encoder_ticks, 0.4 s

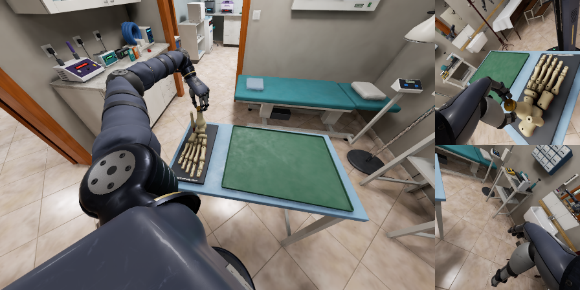R joints 40 124 -42 121 100 -45 23, 383 -492 285, 0 0 -100, 99 -17 0, 96, tips 15 -12 123, 21 106 124, 4 106 125, -13 107 122, -28 104 102. L joints 101 79 -105 53 129 -99 -105, 422 596 188, -1 1 -100, -15 99 1, 31, tips 15 -24 125, 24 -70 126, 6 -70 125, -10 -41 64, -22 -40 58. Torso joints 721. Base. Head 51 48. Camera 101 61 591, 43 52 -74, 77 -63 0
2505,3459,1576,3424,3190,1533,2306,96,15,-12,123,21,106,124,4,106,125,-13,107,122,-28,104,102,3196,2943,857,2646,3517,919,851,31,15,-24,125,24,-70,126,6,-70,125,-10,-41,64,-22,-40,58,721,0,0,2048,2624,2590

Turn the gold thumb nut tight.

2506,3459,1576,3425,3191,1533,2306,96,15,-12,123,21,106,124,4,106,125,-13,107,122,-28,104,102,3215,3158,911,2969,3371,1277,1455,31,15,-24,125,23,-69,126,6,-70,125,-10,-41,66,-21,-40,59,720,0,0,2048,2623,2590
